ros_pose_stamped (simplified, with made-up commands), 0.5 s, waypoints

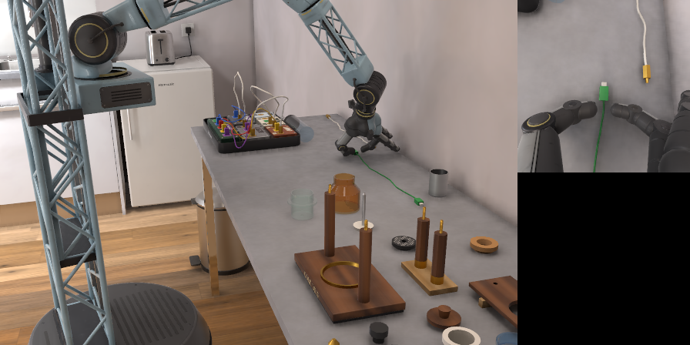R 830 -164 17, 19 47 -86, 97 -22 10, 20, tips 0 -23 158, 30 125 157, 0 21 160, -30 125 157. Base. Camera -250 -1659 599, 41 85 -33, 90 -44 -3
pose: {position: {x: 0.8300, y: -0.1636, z: 0.0165}, orientation: {x: -0.747, y: -0.611, z: -0.231, w: 0.123}}
gripper: {position: 0.0198}
thumb: {thumb_x: 0.0000, thumb_y: -0.0226, thumb_z: 0.1579}
index: {index_x: 0.0303, index_y: 0.1248, index_z: 0.1569}
middle: {middle_x: 0.0000, middle_y: 0.0206, middle_z: 0.1601}
ring: {ring_x: -0.0303, ring_y: 0.1246, ring_z: 0.1572}
base: {forward: 0.0000, left: 0.0000, turn_left: 0.000}

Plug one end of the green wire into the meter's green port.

pose: {position: {x: 0.8297, y: -0.1628, z: 0.0046}, orientation: {x: -0.747, y: -0.611, z: -0.231, w: 0.123}}
gripper: {position: 0.0197}
thumb: {thumb_x: 0.0000, thumb_y: -0.0222, thumb_z: 0.1583}
index: {index_x: 0.0303, index_y: 0.1251, index_z: 0.1571}
middle: {middle_x: 0.0000, middle_y: 0.0210, middle_z: 0.1600}
ring: {ring_x: -0.0303, ring_y: 0.1246, ring_z: 0.1573}
base: {forward: 0.0001, left: 0.0000, turn_left: 0.000}
